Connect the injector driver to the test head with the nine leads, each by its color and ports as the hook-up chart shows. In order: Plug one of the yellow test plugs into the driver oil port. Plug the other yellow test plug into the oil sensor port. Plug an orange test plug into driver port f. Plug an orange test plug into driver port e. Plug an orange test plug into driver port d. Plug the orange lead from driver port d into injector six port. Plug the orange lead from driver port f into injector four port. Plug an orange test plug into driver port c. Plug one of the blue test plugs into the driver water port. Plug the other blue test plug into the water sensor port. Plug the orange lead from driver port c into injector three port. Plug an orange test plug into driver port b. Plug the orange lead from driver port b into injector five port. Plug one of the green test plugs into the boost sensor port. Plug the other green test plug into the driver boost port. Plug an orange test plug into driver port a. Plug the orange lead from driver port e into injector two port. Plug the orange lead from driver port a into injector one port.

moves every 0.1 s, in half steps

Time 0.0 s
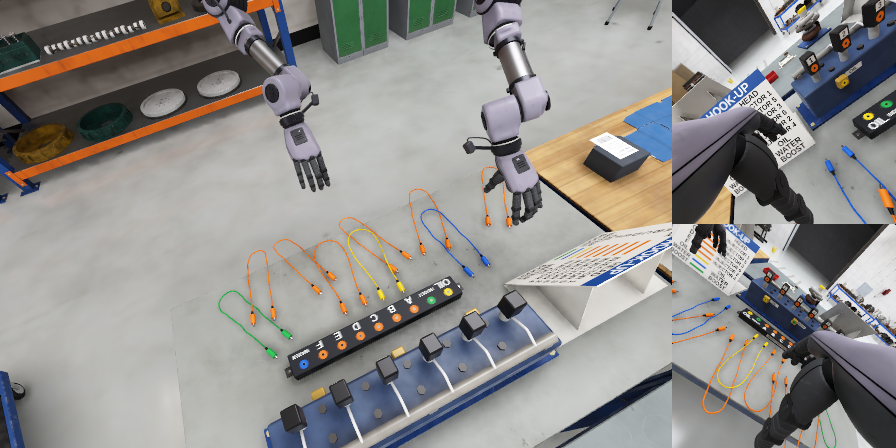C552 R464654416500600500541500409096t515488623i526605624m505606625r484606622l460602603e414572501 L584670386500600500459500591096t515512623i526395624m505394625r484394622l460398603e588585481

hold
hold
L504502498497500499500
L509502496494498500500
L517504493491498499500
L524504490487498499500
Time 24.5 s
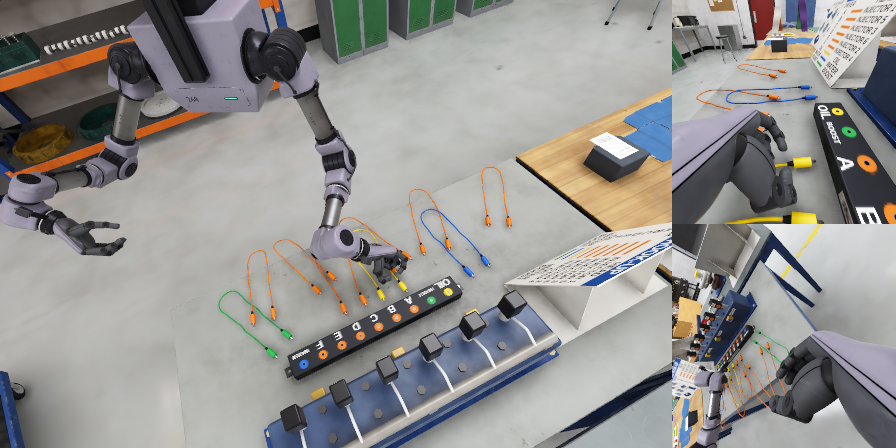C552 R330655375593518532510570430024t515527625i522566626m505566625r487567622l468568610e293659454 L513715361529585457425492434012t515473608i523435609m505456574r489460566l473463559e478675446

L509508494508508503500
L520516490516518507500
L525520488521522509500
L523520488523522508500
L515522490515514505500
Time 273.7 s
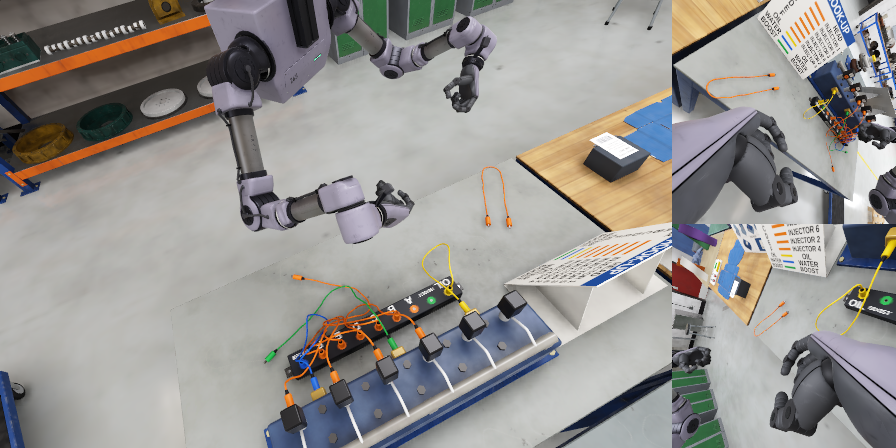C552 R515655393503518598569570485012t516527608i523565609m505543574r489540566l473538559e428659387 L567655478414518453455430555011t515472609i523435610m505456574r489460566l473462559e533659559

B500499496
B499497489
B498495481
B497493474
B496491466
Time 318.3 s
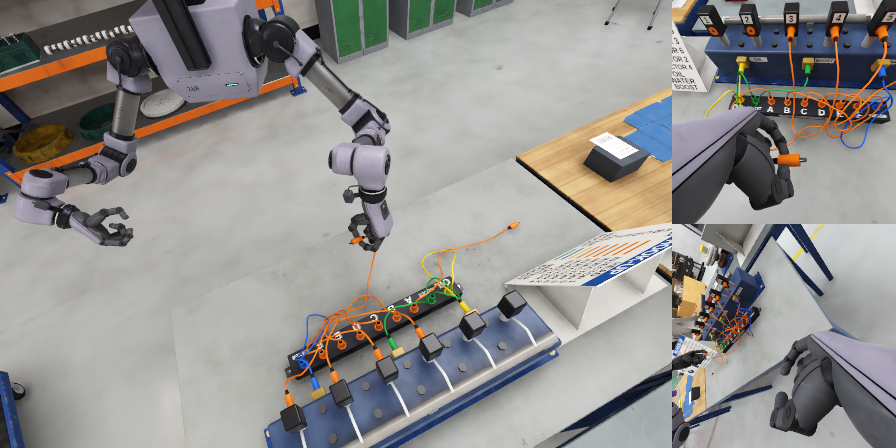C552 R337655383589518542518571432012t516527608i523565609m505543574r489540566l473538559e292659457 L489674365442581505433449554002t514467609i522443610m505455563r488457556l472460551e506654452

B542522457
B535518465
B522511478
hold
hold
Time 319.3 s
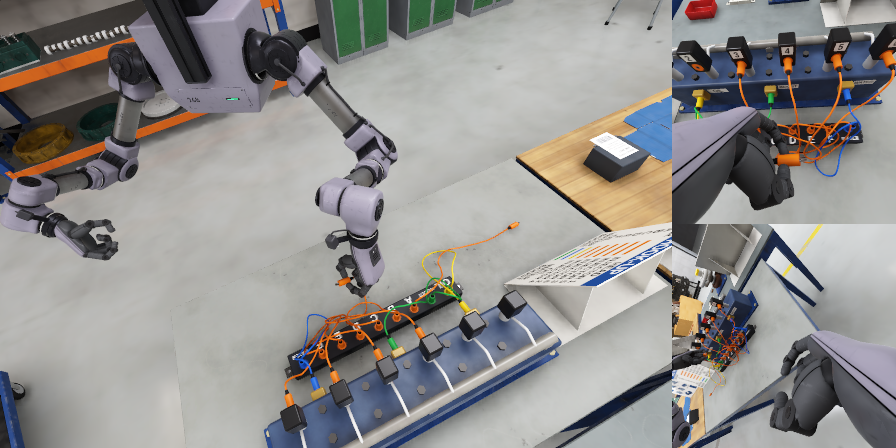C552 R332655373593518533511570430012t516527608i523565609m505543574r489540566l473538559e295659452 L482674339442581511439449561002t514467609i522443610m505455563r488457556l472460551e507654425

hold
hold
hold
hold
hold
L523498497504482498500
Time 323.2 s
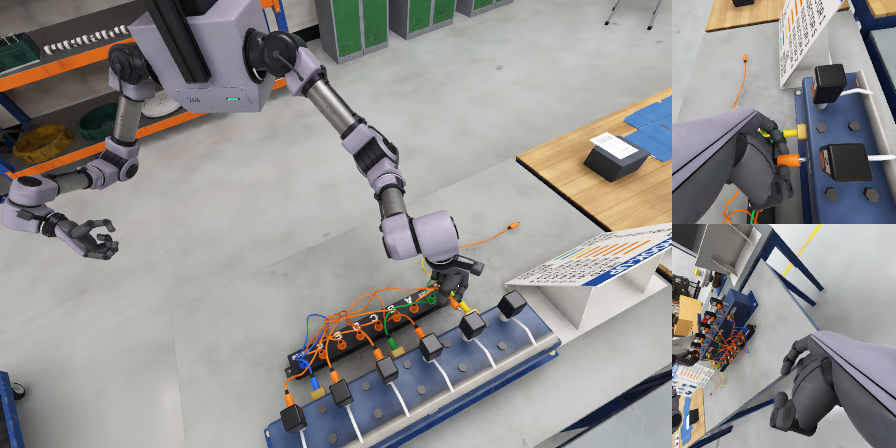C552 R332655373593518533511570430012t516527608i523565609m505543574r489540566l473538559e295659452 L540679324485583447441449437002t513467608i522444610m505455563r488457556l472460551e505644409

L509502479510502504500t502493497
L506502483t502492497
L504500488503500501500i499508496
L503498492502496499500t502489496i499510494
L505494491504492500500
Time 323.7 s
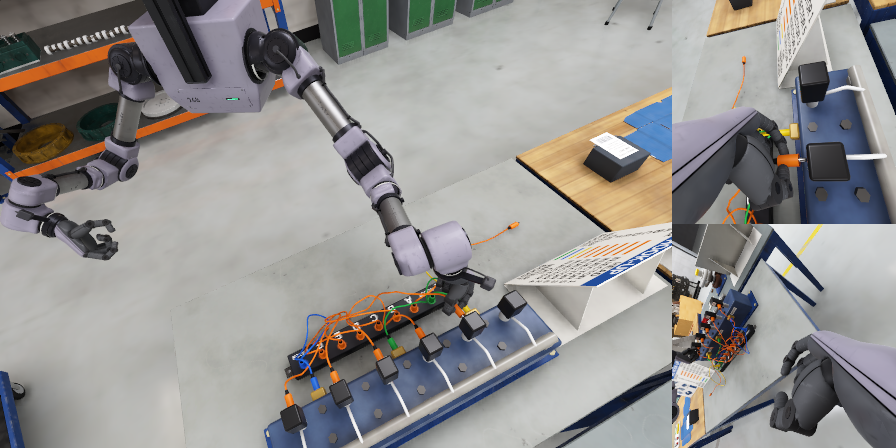C552 R332655373593518533511570430012t516527608i523565609m505543574r489540566l473538559e295659452 L541679320483585451442451435002t513466608i522444610m505455563r488457556l472460551e500640400

L505492491504492500500t503489496
L505490491503494501500t504488494i499512492
L506492489503492501500t505486493i499515491
L507494484504488500500t505484492i499516489
L505494481505486502500t507482491i499518488
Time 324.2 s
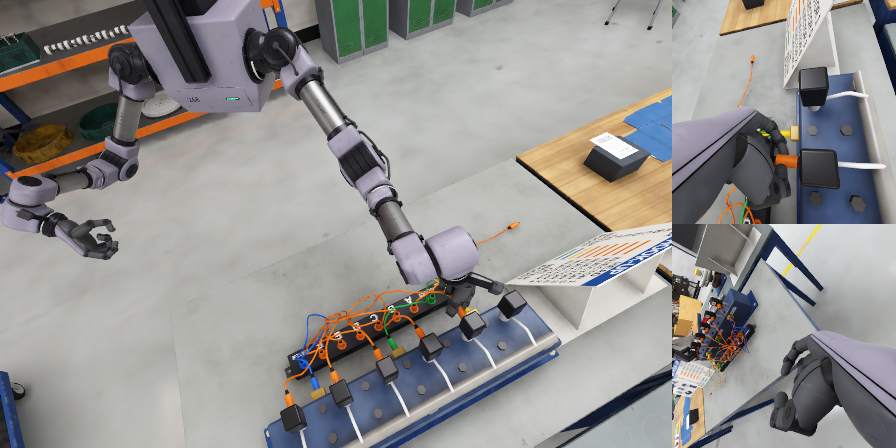C552 R332655374593518533511571430012t516527608i523565609m505543574r489540566l473538559e295659452 L542679319485587454449453428000t511465607i522444610m505455563r488457556l472460551e496634394

L504494479505486502500t508481490i499519487
L505494481504490500500t508481490i498520486
L503492480
hold
hold
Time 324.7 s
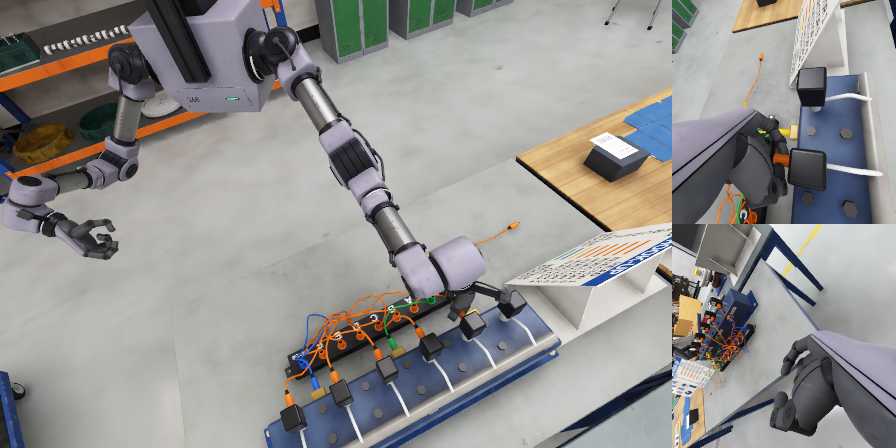C552 R332655374593518533511571430012t516527608i523565609m505543574r489540566l473538559e295659452 L543679317487589456455456423000t509462606i522444609m505455563r488457556l472460551e492626386

hold
L502496495492512497500
L502500504485524495500t508488494i499514491m500500502r500501502l500501502
L499500507487524494500t505500499i500501497m500501507r500501505l501502505
L498500505t503508501i501492500m500501507r500504507l500501506
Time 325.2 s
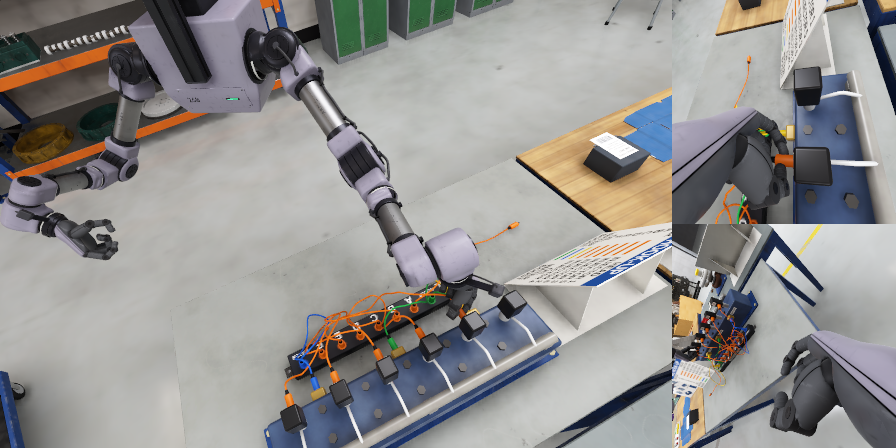C552 R332655373593518533511570430012t516527608i523565609m505543574r489540566l473538559e295659452 L543679317485586452445452431000t511464607i522443609m505456565r488458558l472461553e497636395

Lt504509501i501490500m500500506r500502507l500501505
Lt505509502i501491501m500500506r500501506l500501504
Lt503505501i500496501
Lt501501500i500500501
Li500501500
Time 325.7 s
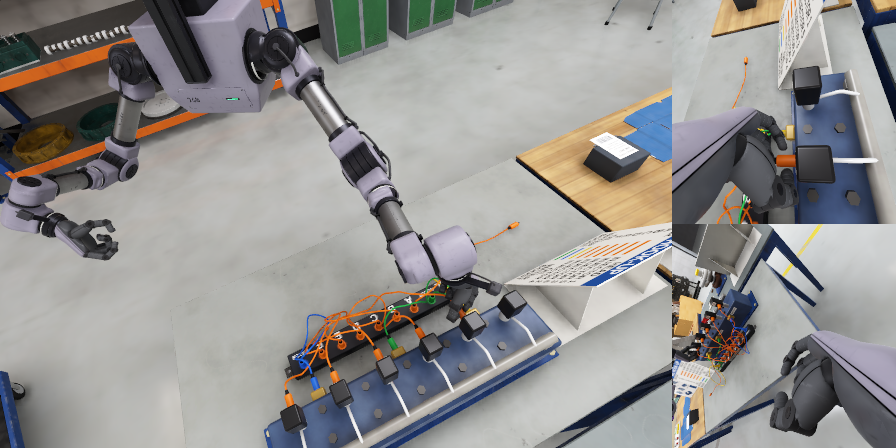C552 R332655373593518533511570430012t516527608i523565609m505543574r489540566l473538559e295659452 L543679318484586452444452433014t516474609i523433610m505456574r489460566l473462559e498637396

R494514502502504504500 L507486508
R486534508503510507500 L518462518t500499500
R478560515505516513500 L511446528500512504500
R470582521507522517500 L482442531498532512500
R470580521508522519500 L444458527498554516500
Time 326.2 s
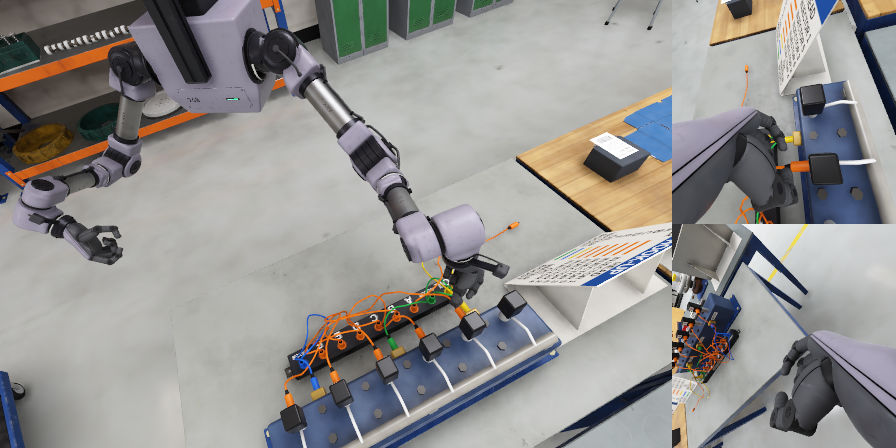C552 R328667375594525523498573432012t516527608i523565609m505543574r489540566l473538559e294661461 L543669323477585453439449439013t516473608i523434610m505456574r489460566l473462559e506637403

R473566518506518515500 L414478516495570519500
R482540509502512510500 L393492507495578524500
R493518503 L382496507493580526500
L377496511493580526500
R500500500 L379496516493574526500
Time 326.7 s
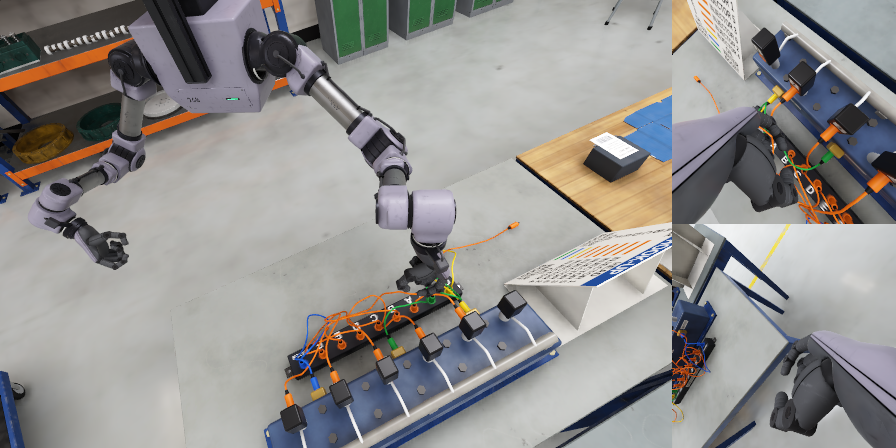C552 R324677377594531515486574435012t516527608i523565609m505543574r489540566l473538559e294662467 L514665327437575479425434489012t516473608i523434610m505456574r489460566l473462559e512640412

L375494522492572529500
L375494527490570530500
L378492530489566532500
L379490532489562532500
L377488537488560533500
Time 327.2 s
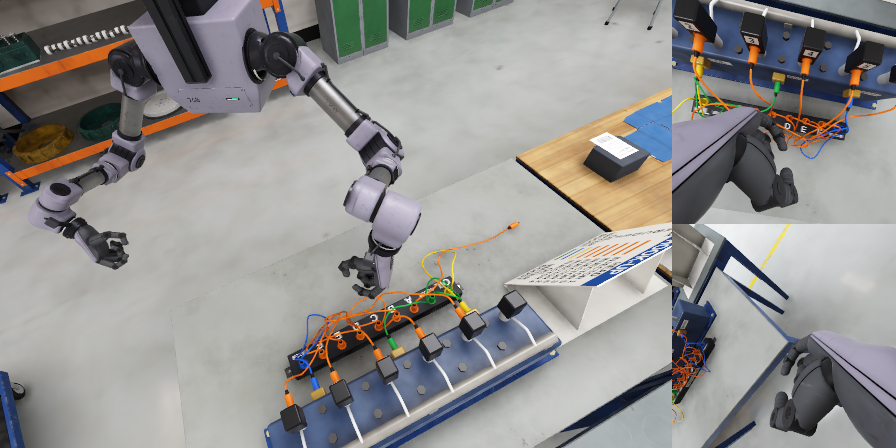C552 R324677377594532515486574435012t516527608i523565609m505543574r489540566l473538559e294662467 L481663335419556518452419535012t516473608i523434610m505456574r489460566l473462559e509644414

L376488540485556536500
L377488541483552539500
L381486542484548541500
L382486544483546544500
L380486544482542546500
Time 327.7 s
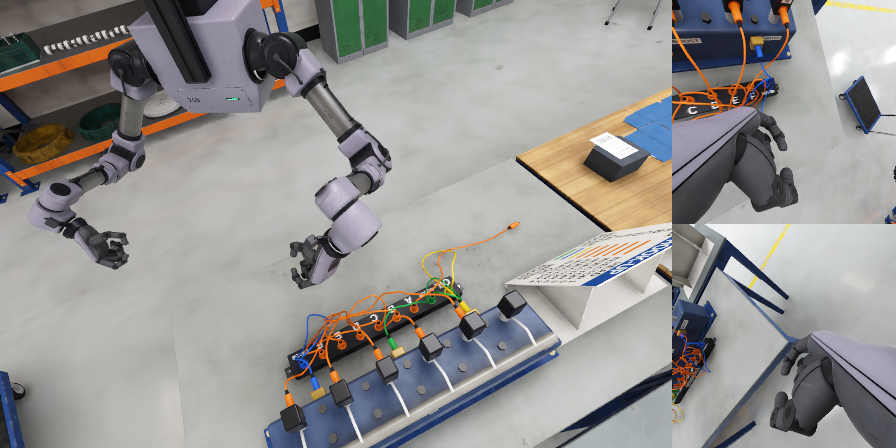C552 R324677377594532515486574435012t516527608i523565609m505543574r489540566l473538559e294662467 L449658348420533550503419559012t516473608i523434610m505456574r489460566l473462559e501653415

L396486542485532543500
L417488534488524535500
L446490522493514525500
hold
hold
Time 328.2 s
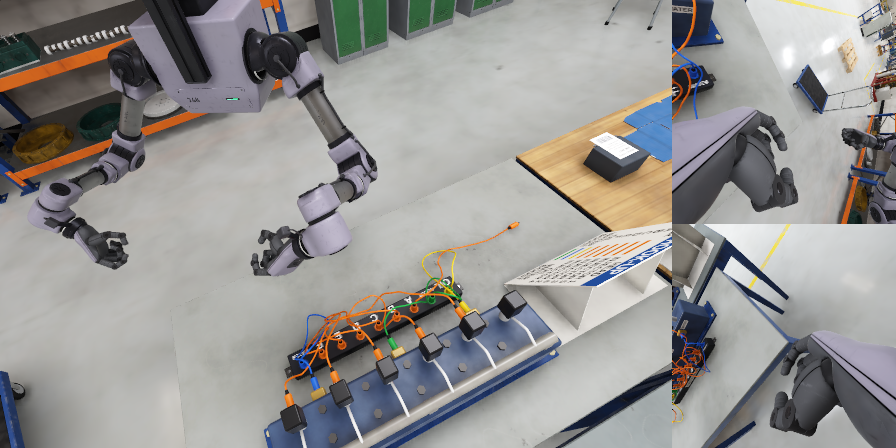C552 R323677377594532515486574435012t516527608i523565609m505543574r489540566l473538559e294662467 L431655356424518563535430562012t516473608i523434610m505456574r489460566l473462559e493659417

hold
hold
L498500501 B498504505
B492514518
B485528534
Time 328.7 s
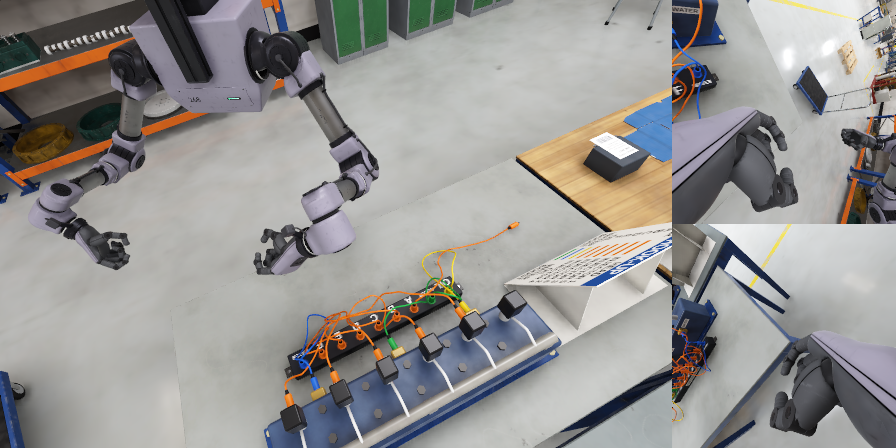C552 R327677376593532517487574434012t516527608i523565609m505543574r489540566l473538559e296662466 L434655357423518561534430563012t516473608i523434610m505456574r489460566l473462559e497659420

B478540549
B474548557
B472550561
B473549560
B477542552
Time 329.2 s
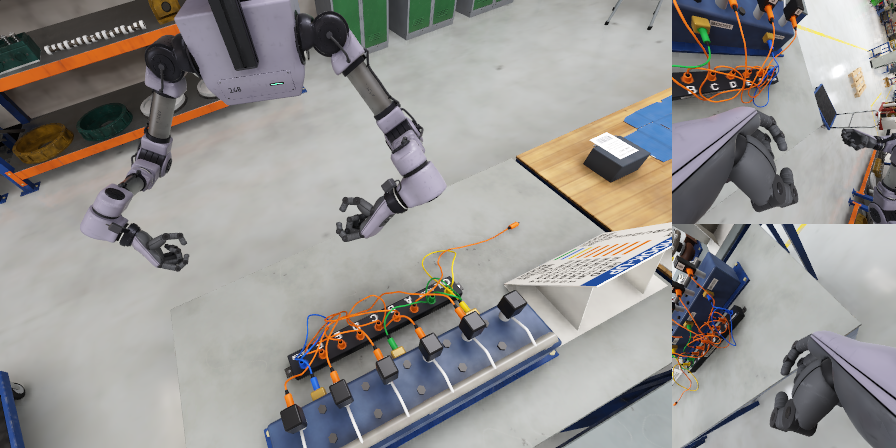C552 R376677374588531536501574433012t516527608i523565609m505543574r489540566l473538559e326662455 L485655377412518544520430568012t516473608i523434610m505456574r489460566l473462559e532659451

B482532539
B490518523
B496509511
B498512514
L498500496500502500500 B496526528
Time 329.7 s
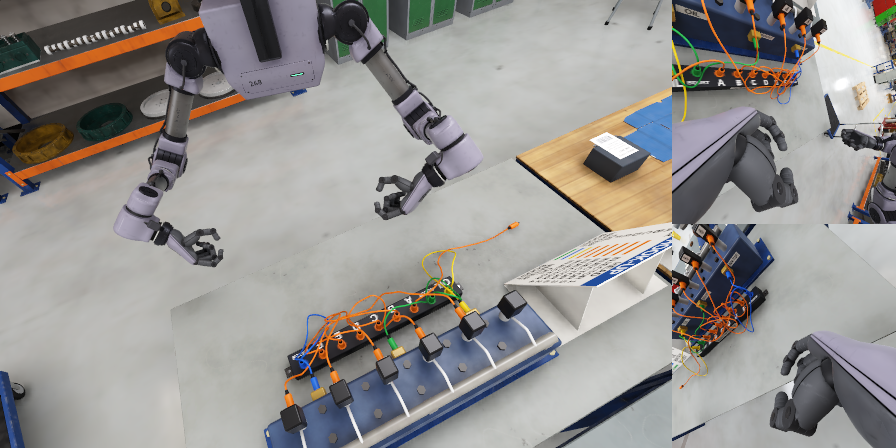C552 R396677375584532544507574433012t516527608i523565609m505543574r489540566l473538559e341662452 L504655388408518536514430570012t516473608i523434610m505456574r489460566l473462559e545659467

B493541545
B490553557
B489556561
B489555559
B490549553
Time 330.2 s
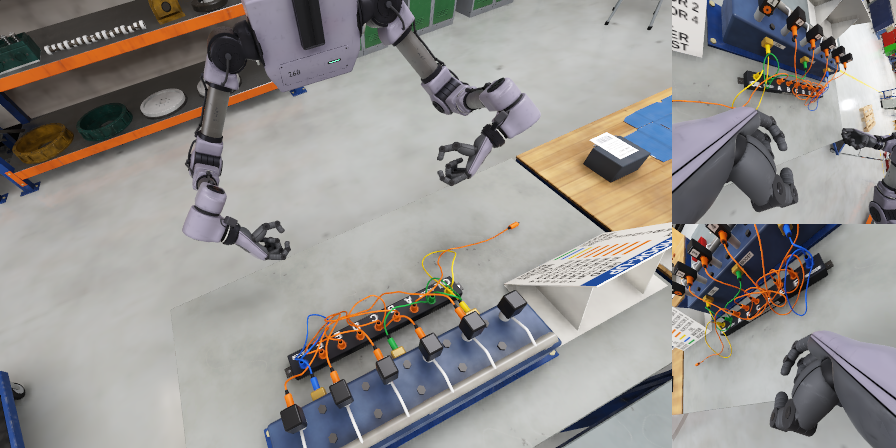C552 R446677379574531560520574436012t516527608i523565609m505543574r489540566l473538559e375662443 L550655413403518518500430571012t516473608i523434610m505456574r489460566l473462559e573659497

B492540543
L498500501 B495525527
B498511512
B501509510
B503521522
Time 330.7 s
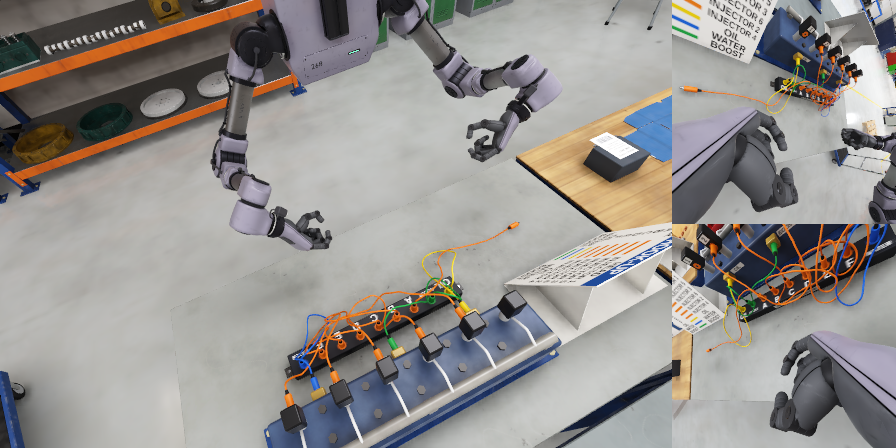C552 R468677385568532567526574438012t516527608i523565609m505543574r489540566l473538559e393662441 L569655429402518508493430571012t516473608i523434610m505456574r489460566l473462559e585659515

R507500501500500500500 B505538539
B506551552
B506557557
B505558559
B505553554
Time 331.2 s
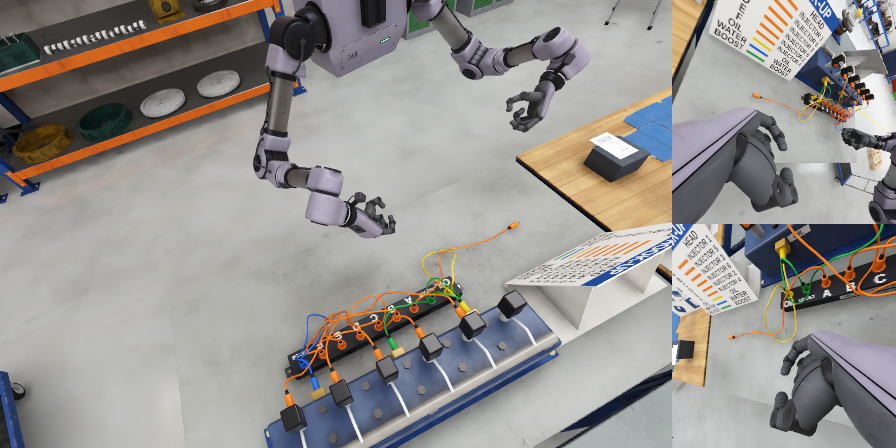C552 R517677395554532578537574444012t516527608i523565609m505543574r489540566l473538559e431662437 L607655457402518490480430568012t516473608i523434610m505456574r489460566l473462559e606659544

B504545546
B503532533
B502517517
B503508509
B507513516
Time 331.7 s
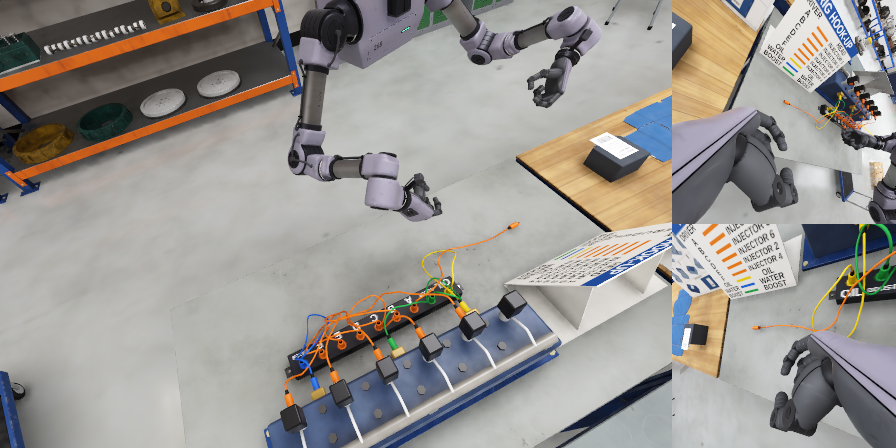C552 R543677406545532583543574448012t516527608i523565609m505543574r489540566l473538559e454662437 L626655477404518479473430566012t516473608i523434610m505456574r489460566l473462559e616659563

B513527533
B518542548
B521551557
B523553561
B522552560
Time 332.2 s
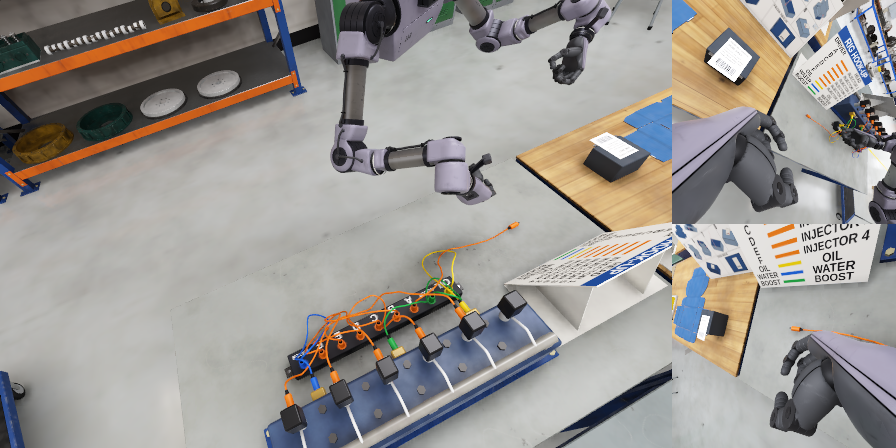C552 R585677420530532590551574456012t516527608i523565609m505543574r489540566l473538559e492662437 L655655505409518463462430560012t516473608i523434610m505456574r489460566l473462559e630659588

B520546553
B515534539
B509520524
hold
hold
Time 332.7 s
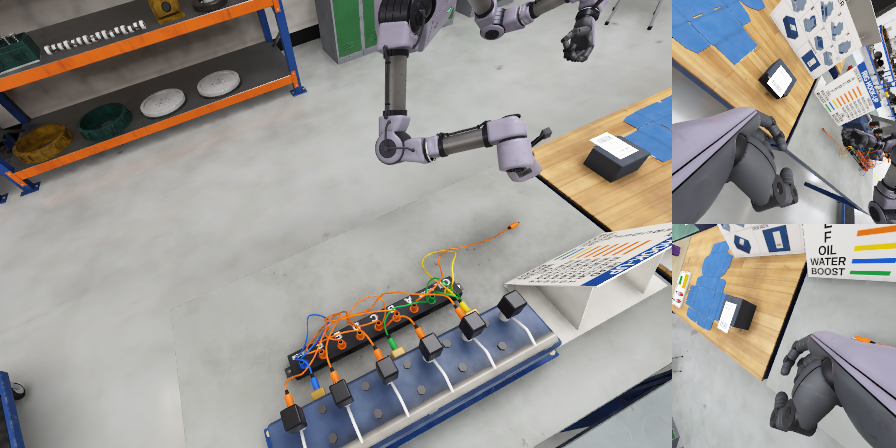C552 R615677437519532593556574463012t516527608i523565609m505543574r489540566l473538559e520662441 L674655529414518452454430555012t516473608i523434610m505456574r489460566l473462559e638659609

hold
hold
hold
hold
hold
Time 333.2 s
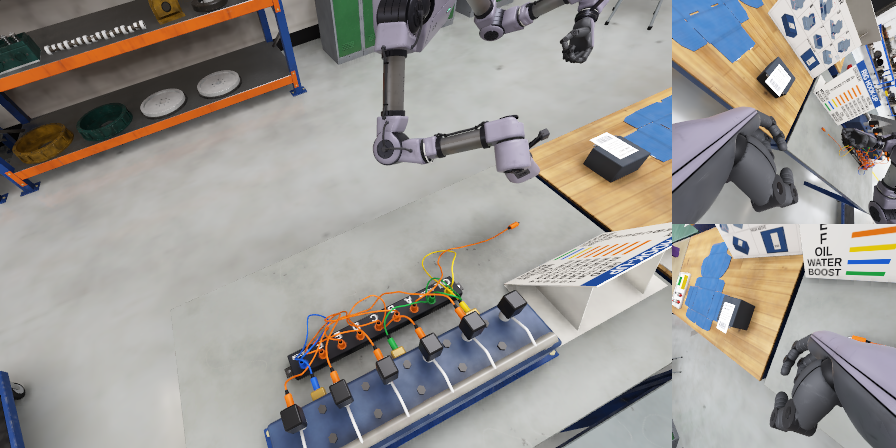C552 R614677436519532593556574463012t516527608i523565609m505543574r489540566l473538559e519662440 L672655528414518452455430555012t516473608i523434610m505456574r489460566l473462559e638659608

R497522482487510501500
R496546463472520500500
R491570445457532500500
R487586432448540499500
R479594427441542498500
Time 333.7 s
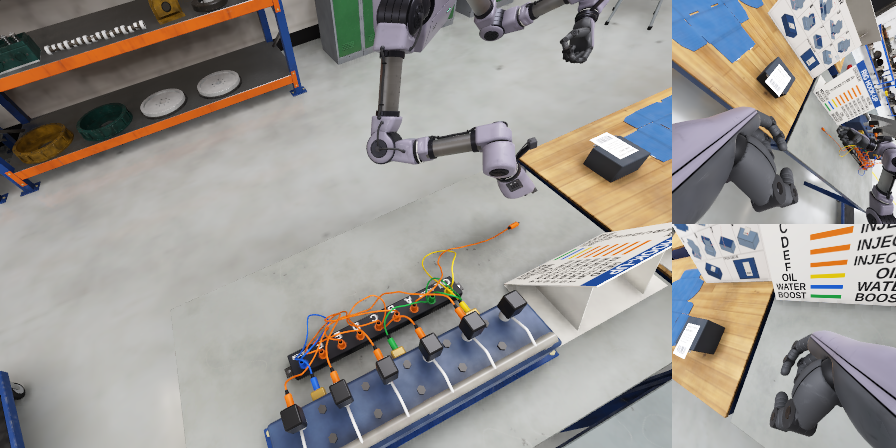C552 R613691424537556574545560433012t516527608i523565609m505543574r489540566l473538560e514666448 L673655528414518452455430555012t516473608i523434610m505456574r489460566l473462559e638659608

R473592429436540498500
R467582436437534500500
R466568449443526504500
R473550461455518505500
R481534475467510505500
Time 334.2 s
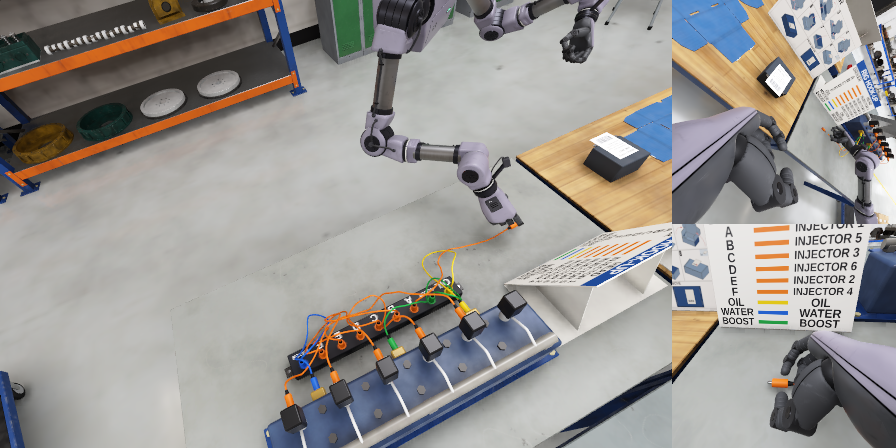C552 R606712406550582528523518404012t516527608i523565609m505543574r489540566l473538560e510674467 L673655528414518452455430555012t516473608i523434610m505456574r489460566l473462559e638659608

R490520485480506504500
R493512492488504503500
hold
hold
hold
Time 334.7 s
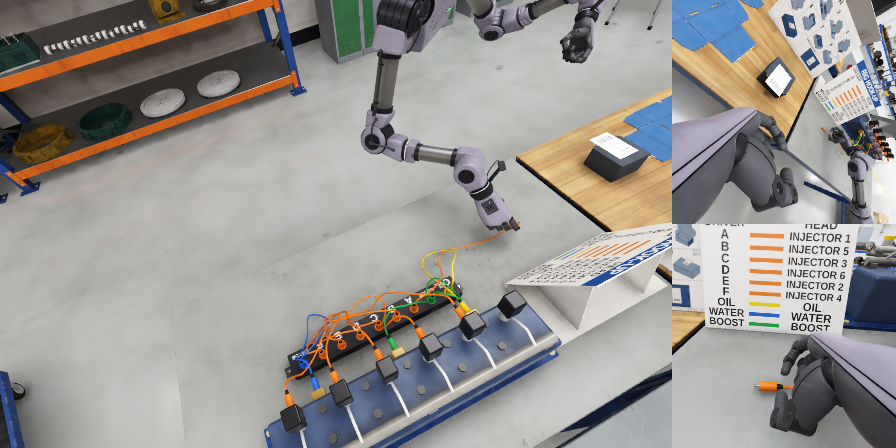C552 R604715404549585517520508402012t516527608i523565609m505543574r489540566l473538560e511675471 L673655528414518452455430555012t516473608i523434610m505456574r489460566l473462559e638659608

R519518494
R532536489
R529536492
R514530497
R501522497
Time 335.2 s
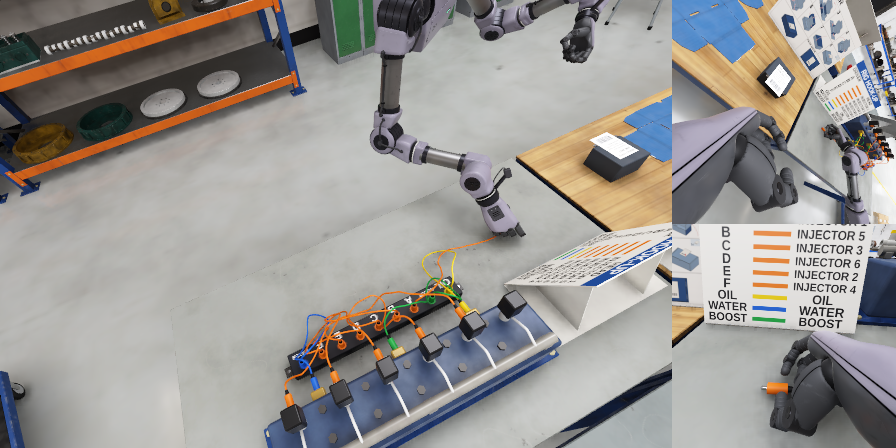C552 R609721402550585517521508402012t516527608i523565609m505543574r489540566l473538560e518676472 L673655528414518452455430555012t516473608i523434610m505456574r489460566l473462559e638659608

R499516498
R502510499
R500506500
hold
hold
R501504502
